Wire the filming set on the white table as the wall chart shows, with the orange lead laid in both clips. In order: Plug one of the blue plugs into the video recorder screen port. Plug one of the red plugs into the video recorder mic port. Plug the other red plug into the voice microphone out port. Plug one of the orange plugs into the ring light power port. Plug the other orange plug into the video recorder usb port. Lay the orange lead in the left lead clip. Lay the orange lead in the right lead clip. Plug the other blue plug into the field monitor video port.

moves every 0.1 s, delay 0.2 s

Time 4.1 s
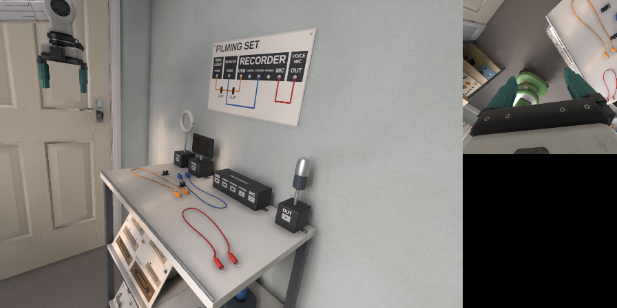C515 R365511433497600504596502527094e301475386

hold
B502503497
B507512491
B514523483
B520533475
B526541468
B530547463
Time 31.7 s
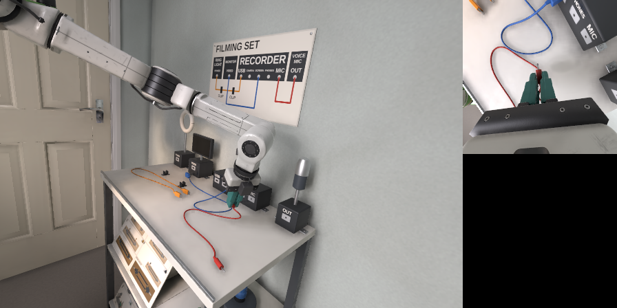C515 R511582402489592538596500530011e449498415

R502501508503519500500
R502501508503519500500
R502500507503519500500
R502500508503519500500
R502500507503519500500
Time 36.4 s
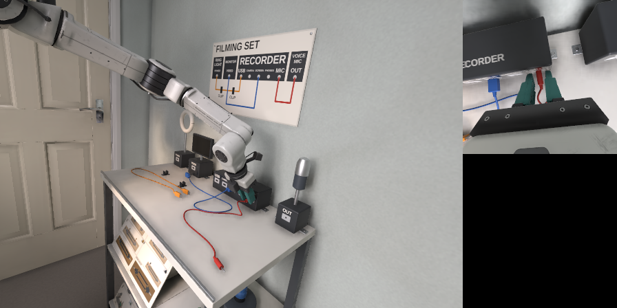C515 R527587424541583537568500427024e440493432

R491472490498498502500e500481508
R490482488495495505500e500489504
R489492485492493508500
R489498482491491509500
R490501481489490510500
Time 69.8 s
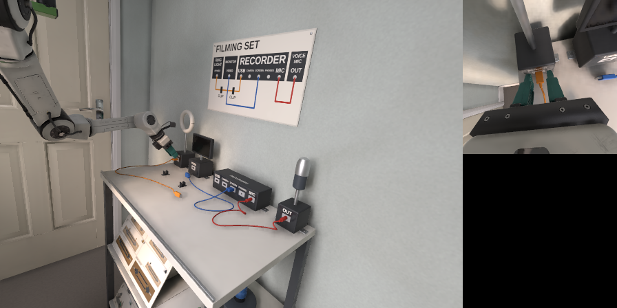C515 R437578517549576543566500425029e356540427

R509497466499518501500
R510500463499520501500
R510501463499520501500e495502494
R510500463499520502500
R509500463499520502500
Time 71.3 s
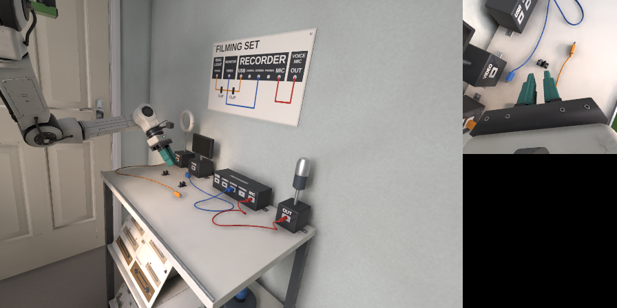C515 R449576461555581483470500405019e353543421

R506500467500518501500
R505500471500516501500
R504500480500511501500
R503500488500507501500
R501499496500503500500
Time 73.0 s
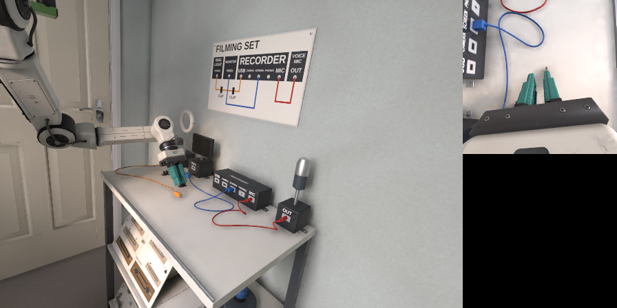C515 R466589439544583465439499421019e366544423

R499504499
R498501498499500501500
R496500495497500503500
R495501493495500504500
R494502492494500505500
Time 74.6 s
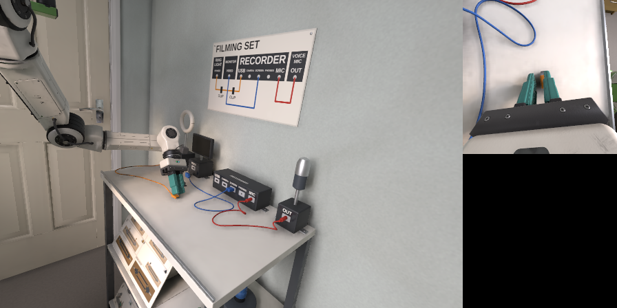C515 R463594435534581451441478422019e370543425

R495499500494501505500
R491499499497502502500
R491499498499501501500
R494499499500500500500
R497500499503500498500
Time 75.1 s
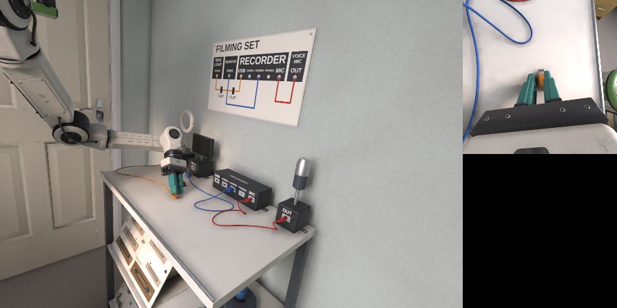C515 R460594434527579444441468426019e371541427

R499502499506500495500e489504493
R500502500508500493500
R499501500509500493500
R499502499509500493500
R500502499509500493500
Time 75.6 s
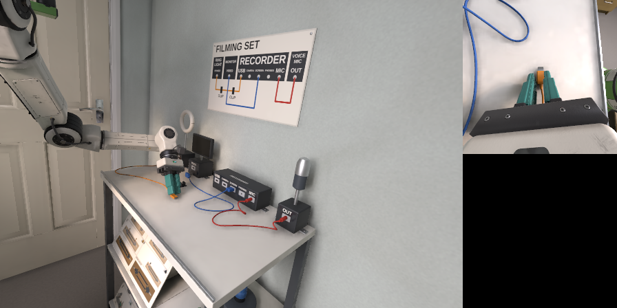C515 R459594434533581452439479423019e366544423

R500502500509500493500
R500501500509500493500
hold
R500500500502500499500
hold
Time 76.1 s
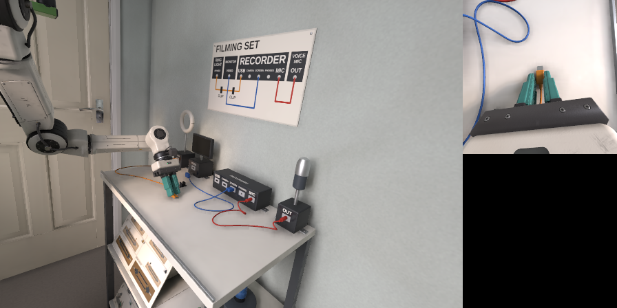C515 R459595434544583465438499422019e360548415

hold
R499499499500500500481
hold
R500500500
hold
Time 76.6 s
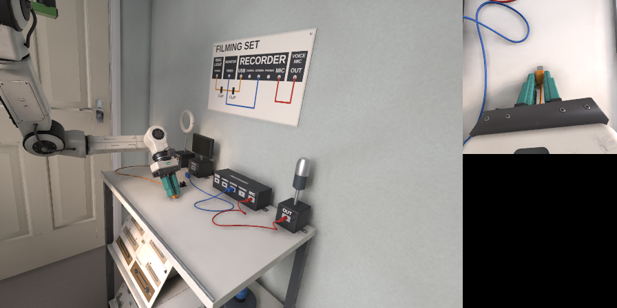C515 R458595434544583465438500422019e360548414

hold
hold
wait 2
R500486500
R501474500500499499500e497495507
R504473502499495498500
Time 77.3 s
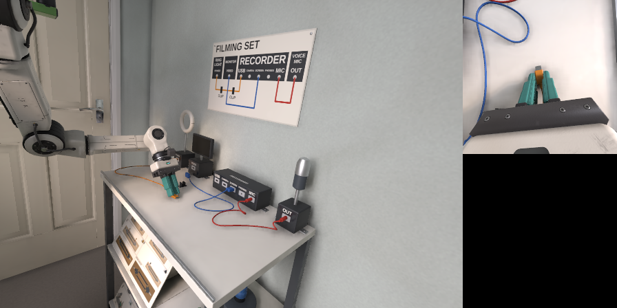C515 R459593434544583465438500422016e360548415

R508480503497491496500
R511486504496486494500
R513490506496483493500
R514492507496483492500
R514492507497483492500
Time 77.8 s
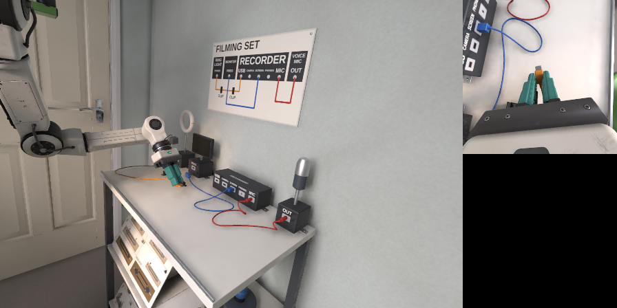C515 R463583436556578471454500411016e360550410

R513493507498482492500e506512471
R513493507498482493500
R512494508499482494500
R512495508499483496500
R512496508500482497500
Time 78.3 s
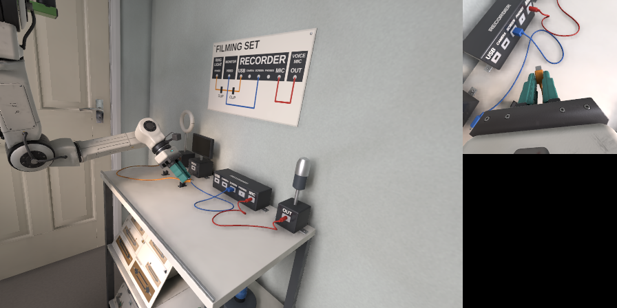C515 R470580440572568489484500401016e364556395

R511498508500482499500
R511498509500482500500
R510500508500483502500
R510501508500483504500
R509502508499482505500
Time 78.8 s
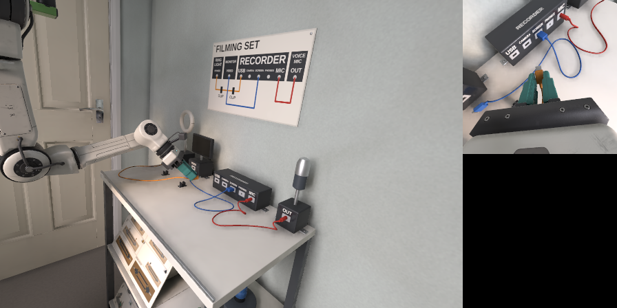C515 R476579444573567512517500401016e369558386

R508503507498482506500
R508504507498482507500
R508504507497482508500
R508505507496482508500e548493473
R508505507496483508500e546490478
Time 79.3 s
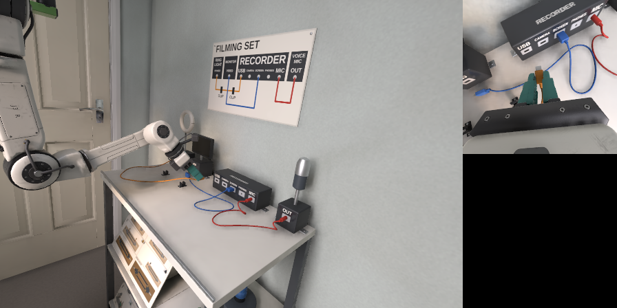C515 R480581448558575531547500412016e386558375

R509505507496485507500e547487479
R511506509496488505500e547484480
R512507511497492503500e544482485
R513507512499496502500e537483491
R513507511
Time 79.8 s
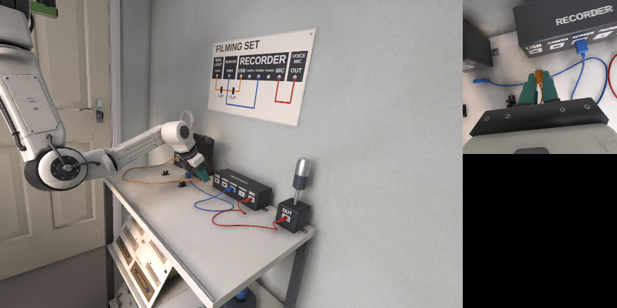C515 R485584453542583538567500426016e410551365

R510505508
R505502505
R502500502
hold
hold
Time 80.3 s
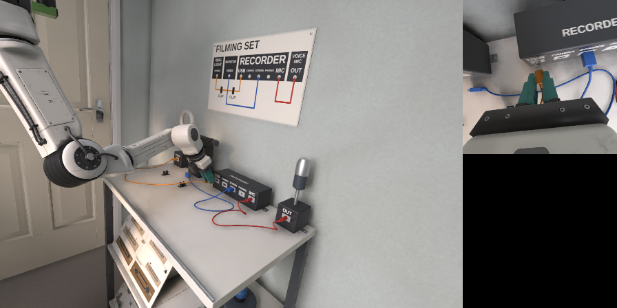C515 R490586457541583538568500427016e418547365

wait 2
R503500501
R506499504
R507499505
R506499506
R506499506
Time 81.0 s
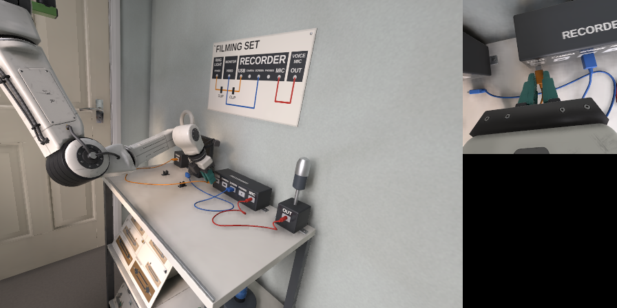C515 R491586458541583538568500426016e421546366

R508500508
R510500510
R512499511
R512499511
R506500505
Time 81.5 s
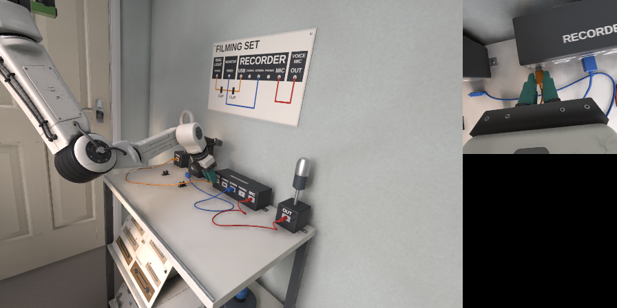C515 R493586459539585536567500426017e424544367

hold
R504499503
hold
R503499502
R502499501
R501499500501500498513
hold
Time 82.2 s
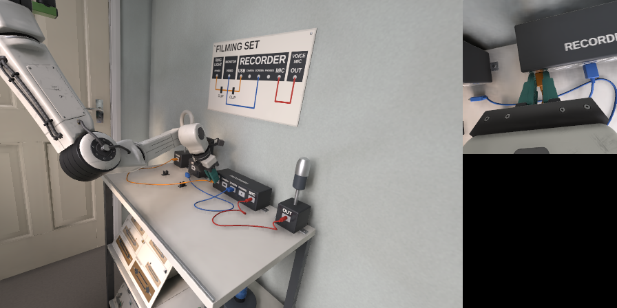C515 R494586460540584537568500426016e425543367

hold
hold
hold
hold
hold
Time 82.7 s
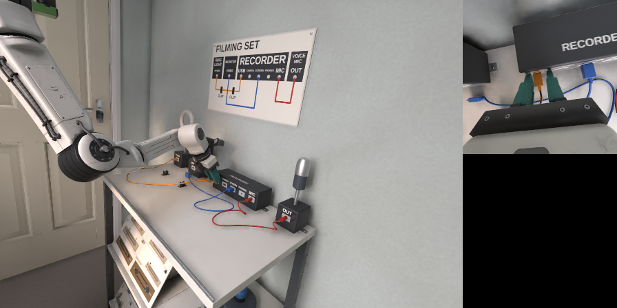C515 R495586460541583537567500426029e424544367

R499500502
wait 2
R495485499e497502498
R491472496502500501490e496502495
R489472496505501503500e493504493
R488481499509502505500
R485490504512504507500
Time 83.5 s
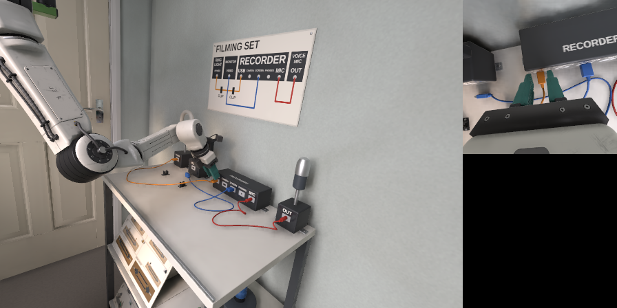C515 R492579459541583539567502426029e422545365

R485494507515505508500
R484496508516505508500
R484496507517506507500e468515504
R484496508517506507500e464516507
R485497508517506507500
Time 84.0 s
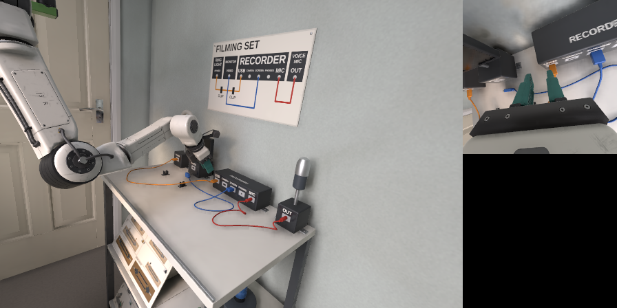C515 R484574462534576556560528425029e411551365

R485496507517507507500
R485496507516507507500
R485496508515507507500
R485497507514508506500
R485497507513509505500
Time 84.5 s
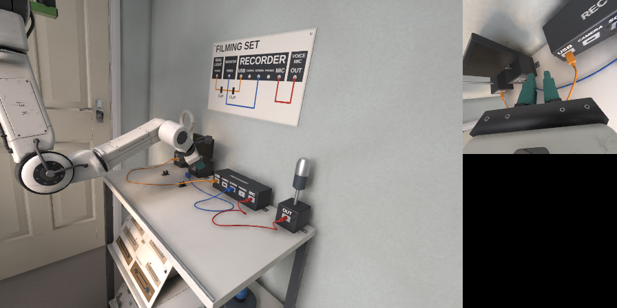C515 R476572466534560573545557432019e391557371

R485497508511509504500
R485498508508509503500e457497534
R484498508506509503500e462494529
R484499508503510502500
R485500508501510502500
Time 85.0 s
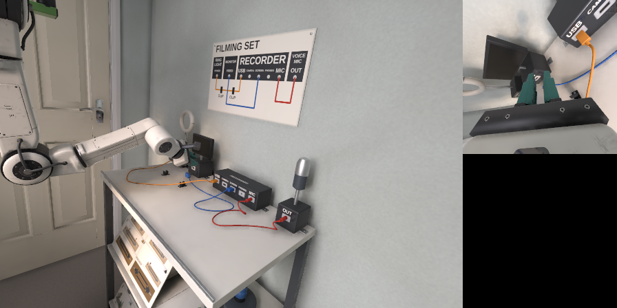C515 R469571470541547578530574439019e367557389

R484501508500510501500
R484501508498511501500
R482502509496511501500
R482503510494511502500
R482503509491512502500
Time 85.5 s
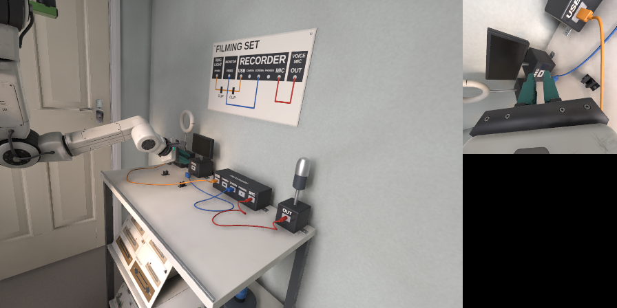C515 R460571474554549569516575435019e349550404

R482503509489513503500
R481504509488513504500e471457549
R481504509487513506500
R480504509487513507500
R479504508488514507500
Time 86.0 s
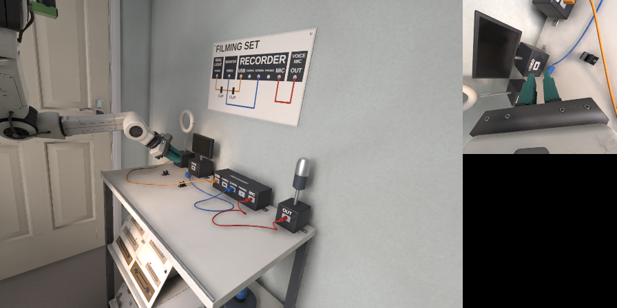C515 R450573478563562546496562422019e334531426

R478505508489515508500
R477504507490515508500
R477505506491515509500
R476505505492515509500
R477504504493516509500
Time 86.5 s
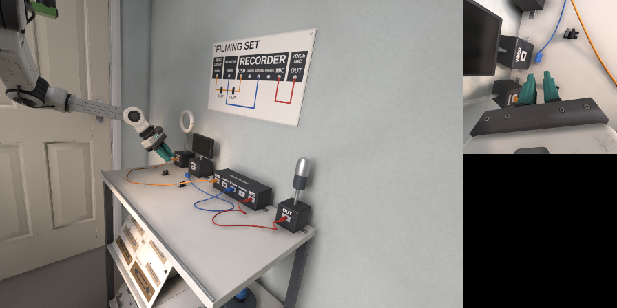C515 R439575483561578516467543416019e330511441

R476504504494517509500
R475505504495517509500
R475505503496517509500e507487511
R474505502498517509500
R473505502499518509500
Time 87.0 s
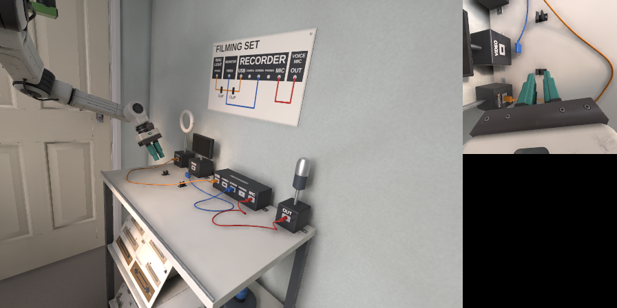C515 R426578485548587491438526426019e332505446

R473506502499518509500
R473505502500518509500
R473505502501518508500
R473505503501518508500
R473505502502518508500e504488507
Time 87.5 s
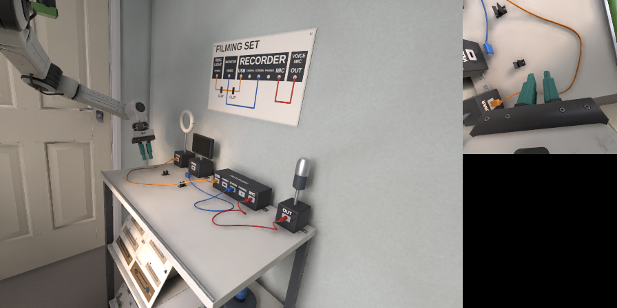C515 R412581486528593477414514451019e335500450

R474505502502518508500e503487506
R475504503502516507500e502490505
R479504503502514506500e501493503
R485502502502510504500e500494502
R491501501501506502500
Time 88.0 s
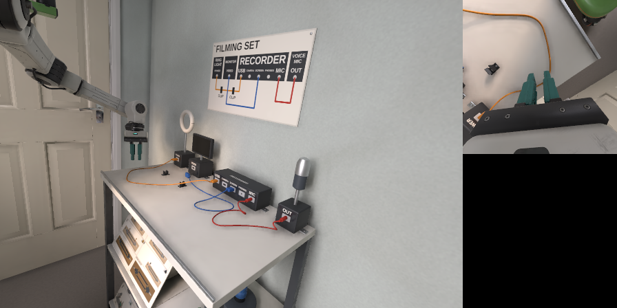C515 R398584488508596475402502480019e336495453

hold
R499500500
hold
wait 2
R501510493508500501500
R501520487515499502500
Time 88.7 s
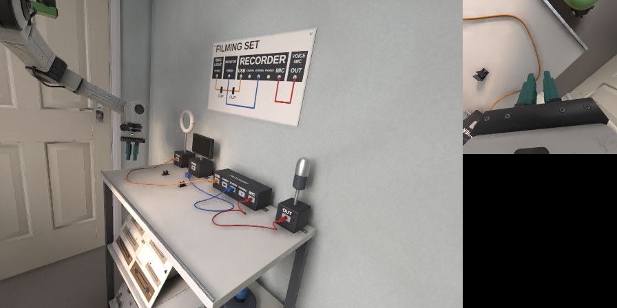C515 R395584488503597476401500488019e336494453

R501523484517499503500
R501520486514499502500
R501518491509500501500
R501515496e503505500
R501509499
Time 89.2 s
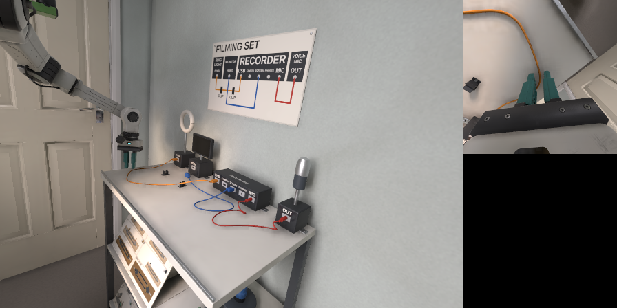C515 R396594482500600498401500486019e331496450

hold
hold
R500500500500500500496
hold
R500500500500500500496
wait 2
R500500500500500500496
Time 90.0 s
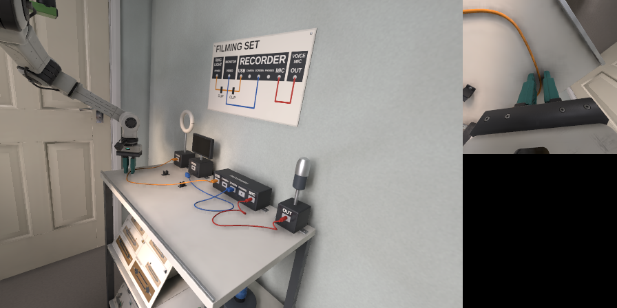C515 R396597482500600500401500487018e332496450

hold
R500500500500500500497
hold
R499500500500500500497
hold
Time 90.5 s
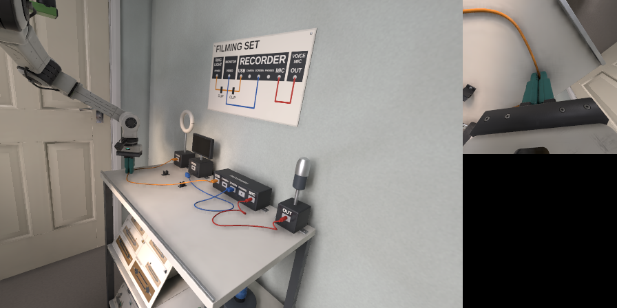C515 R396597482500600500401500487006e332496450

hold
hold
hold
R502488500500499500505
R506479500500497500500
R517482501500491500500
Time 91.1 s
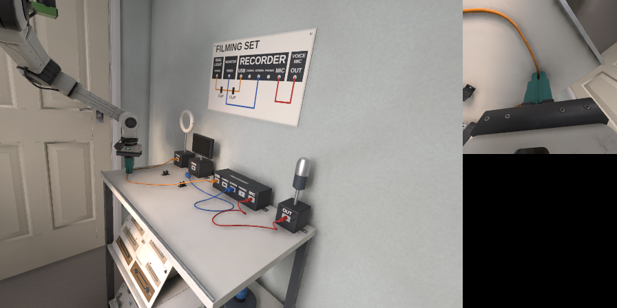C515 R396596482500600500401500486004e332496450

R529493501500485500500
R536499502500482500500e528505511
R536499502500481500500e530505511
R537499502500481500500e530506509
R537500501500481500500e531507508
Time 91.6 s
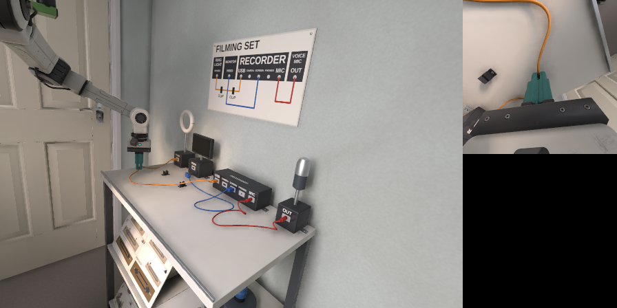C515 R410591483500600500408500461004e342496455

R537500502501481500500
R536500503501482500500
R534500508500487500500
R531500515500492500500
R525500518
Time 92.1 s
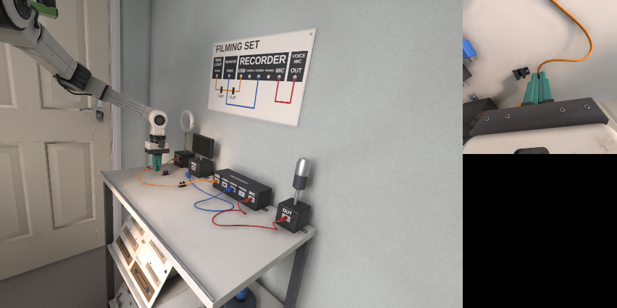C515 R429591484499600500424499434004e359499458

R518500515
R505501504e506499501
R494503495e492498500
R492502494
R497501497500500500510
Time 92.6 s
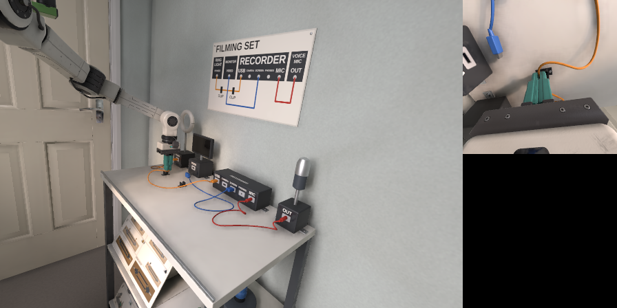C515 R436592489500600500426500432004e366500459

R500500499500500500506
hold
hold
hold
hold
